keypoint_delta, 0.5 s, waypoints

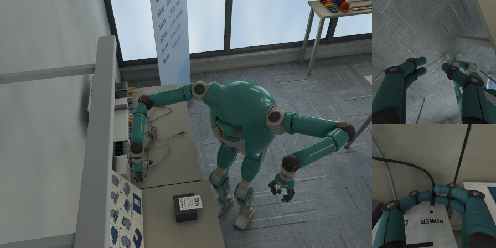R -346 1532 1178, -9 99 -11, 25 -9 -96, 3, tips 0 -12 129, 12 8 130, -12 8 131. L 372 1326 900, -4 100 2, -81 -5 58, 30, tips 0 24 145, 12 -23 146, -12 -23 146. Base. Camera 2312, -3 69 73, 100 5 0

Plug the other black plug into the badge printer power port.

R494502499501499495499500504t500506496i500497498m500494497 L500500500504500497497500503t500500500i500500500m500499500 B500500500
